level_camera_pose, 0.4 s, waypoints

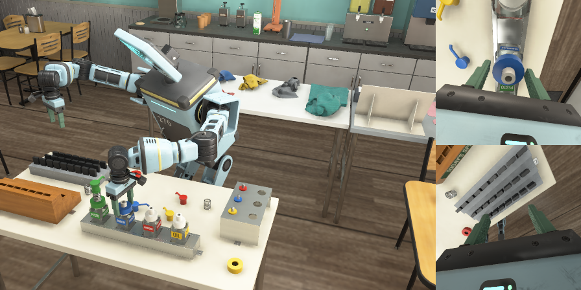R -709 797 1602, 0 100 0, -74 0 67, 75. L -324 911 1147, 0 100 0, -47 0 -88, 67. Base. Camera 1049, 1 49 87, 100 -3 0
R323699651500600500426500567075 L419728537500600500453500412067 B500500500

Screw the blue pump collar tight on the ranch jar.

L419728537500600500536500407067
